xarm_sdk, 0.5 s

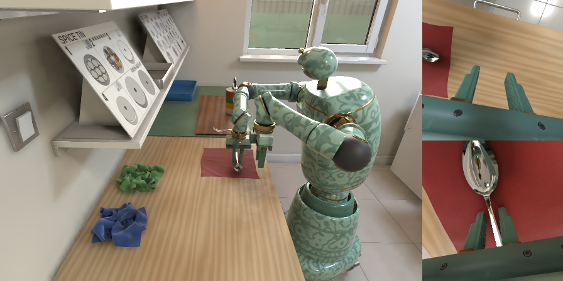R 496 56 14, 0 0 -100, 100 0 0, 20. L 442 297 164, 0 0 -100, 0 100 0, 40. Base. Camera 615 1111 676, 0 -88 -47, -100 -1 2
right.set_servo_cartesian([495.9, 56.1, 13.9, 180.0, 0.3, 90.2])
right.set_gripper_position(157)
left.set_servo_cartesian([441.6, 296.5, 163.8, -179.9, 0.0, -179.9])
left.set_gripper_position(312)
base.move(0.0, 0.0, 0.0)

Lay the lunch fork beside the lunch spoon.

right.set_servo_cartesian([495.4, 55.7, 34.5, 179.8, 0.3, 90.2])
left.set_servo_cartesian([441.7, 296.4, 163.8, -179.9, 0.0, -179.9])
base.move(0.0, 0.1, 0.0)
